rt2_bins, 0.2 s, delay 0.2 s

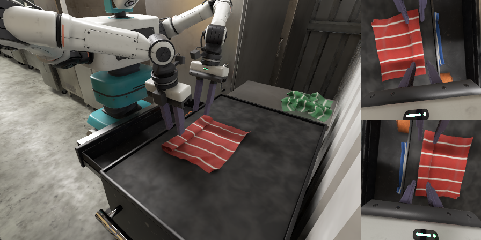R 440 -129 1022, 0 20 -98, 100 0 0, 36. L 441 24 1023, -1 -21 -98, -100 0 1, 37. Base. Camera 780 -538 1382, -52 67 -53, 79 61 0

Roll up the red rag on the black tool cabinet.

0 127 128 128 128 127 128 182 128 128 128 128 128 128 182 128 128 128
